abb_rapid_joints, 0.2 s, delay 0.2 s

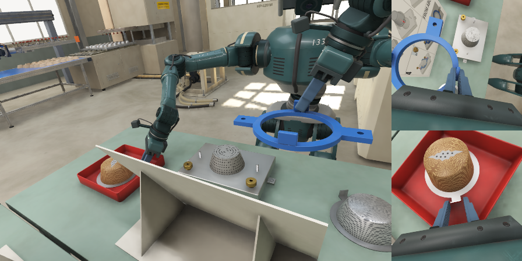R joints 90 53 -111 84 -125 66 92, 587 -424 20, 39 -41 -82, -73 -69 0, 32. L joints 95 23 -63 67 101 -100 -41, 549 78 288, 1 -43 -90, -100 0 -1, 7. Torso joints 387. Base. Camera 1037 129 478, -74 -50 -45, -51 85 -11
T_ROB_R: MoveAbsJ [90.3,52.6,-111.2,83.7,-124.9,65.5,92.1], vmax, fine, tool0;
T_ROB_R: g_MoveTo 31.7;
T_ROB_L: MoveAbsJ [95.1,23.1,-63.3,67.0,100.7,-99.5,-40.7], vmax, fine, tool0;
T_ROB_L: g_MoveTo 7.3;
Set_torso [387.4];
Set_base [0.0,0.0,0.0];

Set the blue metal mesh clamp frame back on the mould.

T_ROB_R: MoveAbsJ [95.3,55.4,-108.7,86.6,-120.7,69.3,84.4], vmax, fine, tool0;
T_ROB_L: MoveAbsJ [95.1,23.3,-63.3,67.4,100.6,-99.4,-40.6], vmax, fine, tool0;
T_ROB_L: g_MoveTo 0.0;
